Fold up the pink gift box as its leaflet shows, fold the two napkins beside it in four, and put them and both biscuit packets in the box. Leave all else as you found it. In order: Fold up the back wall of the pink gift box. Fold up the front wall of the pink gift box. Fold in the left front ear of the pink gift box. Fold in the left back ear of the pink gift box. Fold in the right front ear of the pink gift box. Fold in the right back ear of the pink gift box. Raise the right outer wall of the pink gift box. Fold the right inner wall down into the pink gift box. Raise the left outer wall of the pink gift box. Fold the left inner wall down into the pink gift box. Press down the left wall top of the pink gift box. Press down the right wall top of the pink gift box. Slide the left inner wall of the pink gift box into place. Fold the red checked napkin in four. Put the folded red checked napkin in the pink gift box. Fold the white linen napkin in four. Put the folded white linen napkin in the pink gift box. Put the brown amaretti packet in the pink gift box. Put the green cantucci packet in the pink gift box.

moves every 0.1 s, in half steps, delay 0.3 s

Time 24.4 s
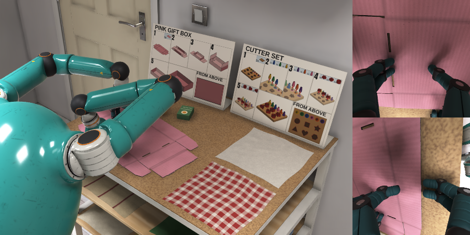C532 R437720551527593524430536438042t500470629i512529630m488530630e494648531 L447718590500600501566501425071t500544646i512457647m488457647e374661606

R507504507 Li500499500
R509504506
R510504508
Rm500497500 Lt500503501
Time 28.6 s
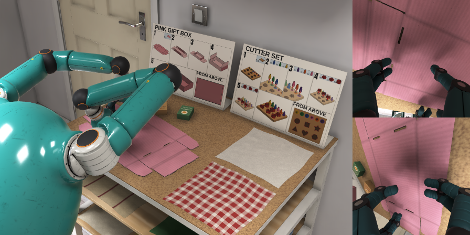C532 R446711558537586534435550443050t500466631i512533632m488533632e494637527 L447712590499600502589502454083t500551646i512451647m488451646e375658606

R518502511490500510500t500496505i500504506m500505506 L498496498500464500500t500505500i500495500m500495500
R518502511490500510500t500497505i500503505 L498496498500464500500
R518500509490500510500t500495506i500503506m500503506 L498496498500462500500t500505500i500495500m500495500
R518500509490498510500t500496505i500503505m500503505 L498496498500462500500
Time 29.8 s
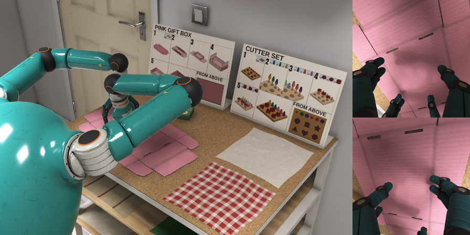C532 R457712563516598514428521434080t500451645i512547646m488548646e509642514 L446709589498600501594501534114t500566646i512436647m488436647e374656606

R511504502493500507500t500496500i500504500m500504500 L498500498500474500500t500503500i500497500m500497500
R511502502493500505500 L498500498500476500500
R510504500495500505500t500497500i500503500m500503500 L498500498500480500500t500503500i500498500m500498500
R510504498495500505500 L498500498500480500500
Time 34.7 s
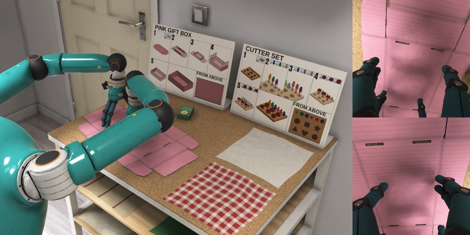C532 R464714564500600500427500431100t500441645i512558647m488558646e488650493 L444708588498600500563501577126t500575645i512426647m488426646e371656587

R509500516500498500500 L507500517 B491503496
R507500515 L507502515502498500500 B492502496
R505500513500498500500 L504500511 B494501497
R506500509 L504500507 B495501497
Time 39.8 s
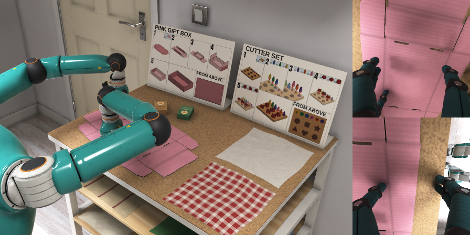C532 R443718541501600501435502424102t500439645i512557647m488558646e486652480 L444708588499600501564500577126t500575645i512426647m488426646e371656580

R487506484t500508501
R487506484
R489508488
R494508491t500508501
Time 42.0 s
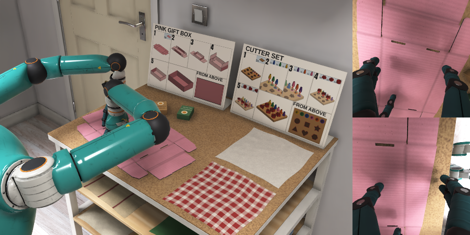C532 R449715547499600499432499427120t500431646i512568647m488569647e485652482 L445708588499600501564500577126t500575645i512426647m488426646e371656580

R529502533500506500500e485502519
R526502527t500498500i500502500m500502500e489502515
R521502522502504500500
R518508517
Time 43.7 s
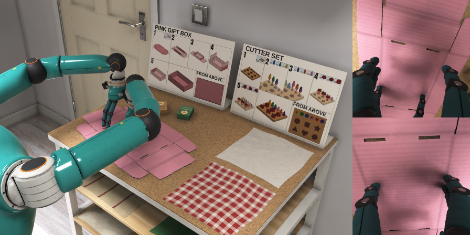C532 R463718563499600499426499433126t500424645i512574647m488574646e478656491 L444708588499600501564500577126t500575645i512426647m488426646e371656580

Rt500502501i500499500
hold
hold
R500506500t500502501
Rm500499501
hold
Rt500503501
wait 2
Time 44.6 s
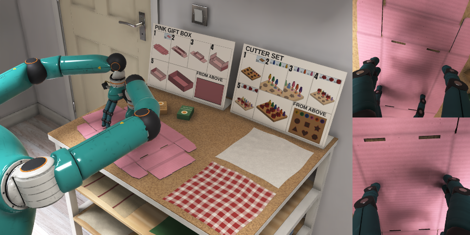C532 R463718563500600499426499433126t500424645i512574646m488575647e478656491 L444708588499600501564500577126t500575645i512426647m488426646e371656580

R499508496m500498500
R495508493
R492506489498498500500
R487506486t500504502
R484506483498496502500
R482506479498496502500t500504502m500502499
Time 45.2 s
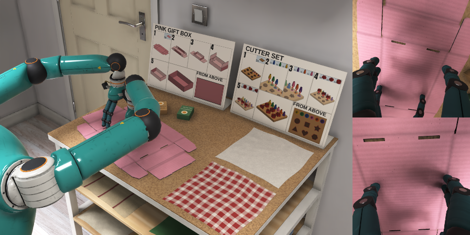C532 R463718563500600499426499433126t500423645i512574646m488573647e479656491 L444708588499600501564500577126t500575645i512426647m488426646e371656580

R482506479498496500500t500505502
R482506479
R482506481496496503500
R485506485t500505502m500501500
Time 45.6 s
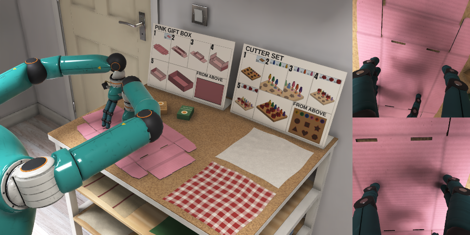C532 R460718560500600499427499432126t500423645i512574646m488572647e480656488 L445708588499600501564500577126t500575645i512426647m488426646e371656580

R489508488m500501500
hold
Rt500506503
Rt500507503
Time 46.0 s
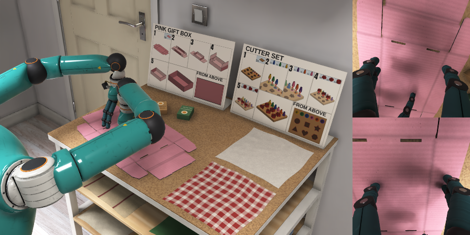C532 R456718556500600499429499430126t500424645i512574646m488574646e482655487 L445708588499600501564500577126t500575645i512426647m488426646e371656580

Ri500501500
R499504494m500499501 L498500502
R502494491t500508503 L496500511500502500500
R508484488 L491500518
R514478487 L488500523498502500500
R518478486t500498499i500499500 L489500525498504500500
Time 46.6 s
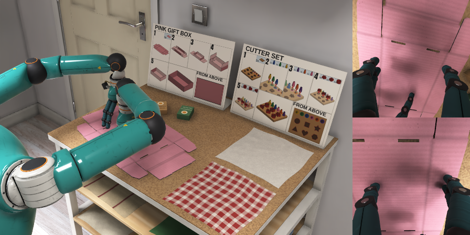C532 R456718556500600499429499430126t500424645i512574646m488574646e482655486 L444708588499600501564500577126t500575645i512426647m488426646e371656580

R524486485t500495498m500500499 L487502527498504502500
R529492484t500495498 L484502530498504502500
R537496482498502502500 L482502532498506500500
R545496481t500498499m500501500 L479500537498506500500
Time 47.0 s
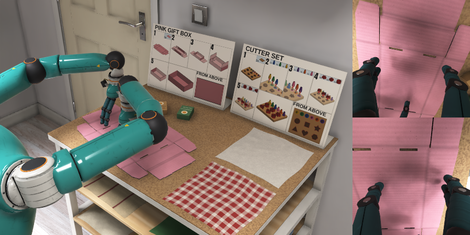C532 R459714553499600498429498430126t500430648i512574646m488574647e484654484 L442708593499600500565501576126t500575645i512426647m488426646e369656581

R555496479498502502500e515492473 L477502539498506502500
R563496477498502502500 L477502539498506502500
R569496476498502502500 L477504539498506500500
R570500474498502502500 L475506540498506500500
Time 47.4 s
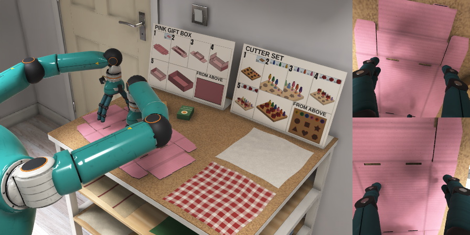C532 R467713549498600497428497430126t500426646i512574646m488574646e487653479 L438709600498600498568503573126t500575645i512426647m488426646e367656582

R568498474498504502500 L475504538498506502500
R564498473 L476504535498506502500
R558498474498502500500 L478504531498506502500
R552500475498502500500 L479506529498504500500
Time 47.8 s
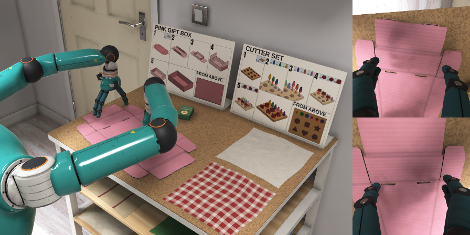C532 R481712544496600496427494432126t500425645i512574646m488574647e491653472 L433709608496600497571505570126t500575645i512426647m488426646e365657583

R545500479498502500500 L480508524
R536502478e505492487 L482510522500502500500
R527508480e505496487 L485514517
R520512480500500500500 L487516515
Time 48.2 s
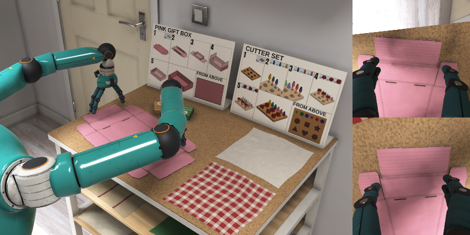C532 R494712539494600495426493433126t500425645i512574646m488574647e493654467 L428710615495600495574507567126t500575645i512426647m488426646e364657583

R516516478 L488514513
R513514481 L490514510
R506508491
hold
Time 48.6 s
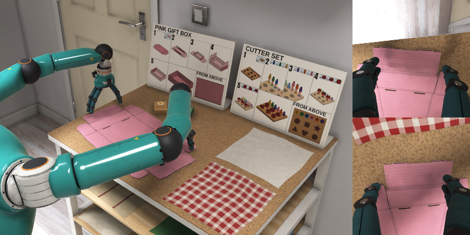C532 R501713534494600494426492433126t500425645i512574646m488574647e494654463 L424713619495600495575507566126t500575645i512426647m488426646e362659584

L500500500
hold
R500502500 L500502500
R500506500 L500504500
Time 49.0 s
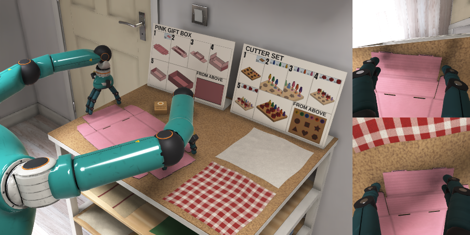C532 R502715532494600494426492433126t500425645i512574646m488574647e495655461 L423715621495600495575507566126t500575645i512426647m488426646e362660585

R500510500 L500508500
R500510500 L500510500
R500508500 L500508500
R500506500 L500506500
hold
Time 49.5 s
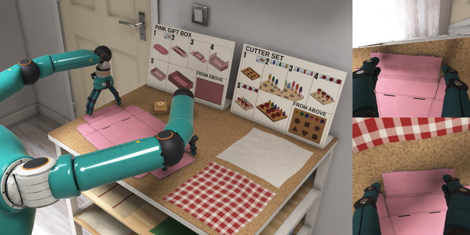C532 R502716532494600494426492434126t500425645i512574646m488574647e495655461 L423716621495600495575507566126t500575645i512426647m488426646e362660585

R500504498 L500502500
L500502500
R500502500 L500502500
Rt500501501 L500502500
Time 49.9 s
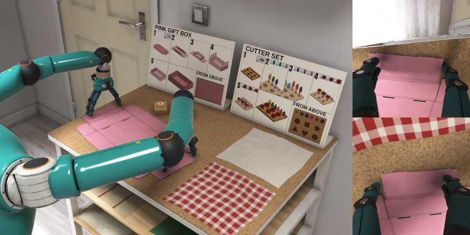C532 R502717532494600495426492433126t500425645i512574646m488574647e495656461 L423717621495600495575507566126t500575645i512426647m488426646e362661585

L500502500
L500502500
hold
Rt500501500 L500502500
hold
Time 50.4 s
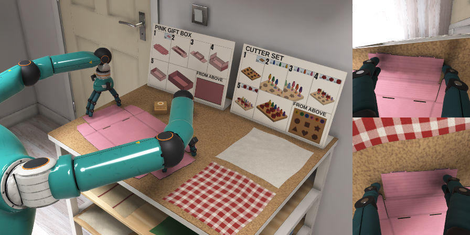C532 R502718532495600495426493433126t500424646i512574646m488574647e495656461 L423717621495600495575507566126t500575645i512426647m488426646e361661585

hold
R500502498t500501500 L500502498
R495502495 L495502495t500499500
R490502492t500502501 L490502492
R490500490498498502500 L487500488500498500500t500498501
R489500488 L487500486
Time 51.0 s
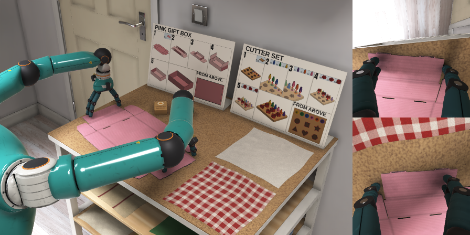C532 R502718532495600495426493433126t500424645i512574646m488574647e495656461 L423718620495600496575506566126t500576645i512426647m488426646e361661585

R487502488t500504502 L485502485498498502500t500497501
R487502488500498500500 L483502485
R487500488 L482500483498498500500t500497501
R487500488498498502500t500504502 L482500481t500497502
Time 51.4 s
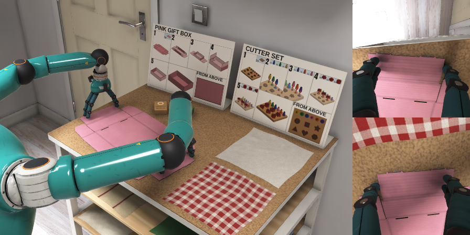C532 R500717529494600495426492433126t500423645i512574646m488574647e496655459 L420718618496600496574506567126t500576645i512426647m488426646e356661587

R489502488498498502500t500504501 L480502482498496500500
R487502488498496500500 L480502480
R485500487 L477500476
R485500487500496502500 L475500474498496502500
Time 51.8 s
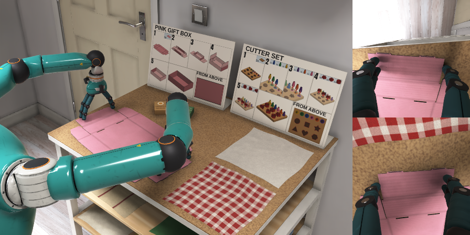C532 R497717527494600495427492432126t500424646i512574646m488574647e496655456 L416718614496600496573506568126t500576645i512426647m488426646e350660589

R485500485500496502500 L471502475t500496501
R484500483 L470500473500496500500
R482500483498496500500t500502501 L472500471500496500500
R482500483498494500500 L472500471498496500500
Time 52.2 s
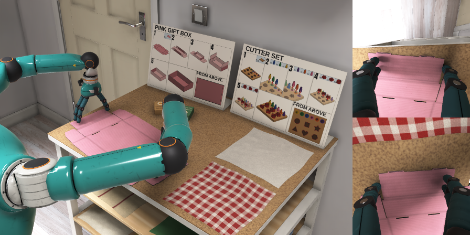C532 R494717524495600495429492430126t500426646i512574646m488574647e497655453 L411717609495600495571507570126t500576646i512426647m488426646e343660591

R482500483 L471500469498496500500
R482500483500496502500t500501501 L469500469498496500500t500499500
R482500483500496502500 L470500471498496502500
R483500485500496502500 L472500473498496502500
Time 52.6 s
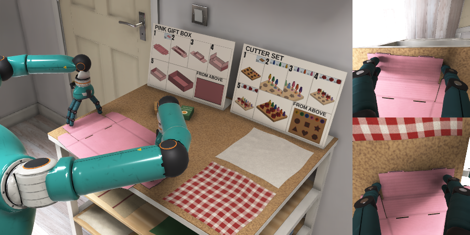C532 R491717520495600494432492427126t500426646i512574646m488574647e498654450 L405717603496600496569506572126t500574646i512426647m488426646e335659592

R485500485498496500500 L475500474498496500500t500500501
R487502484498496500500t500501500 L477500476498496500500
R485502487 L477500476
R487502488500498500500 L479500478500498500500t500499500
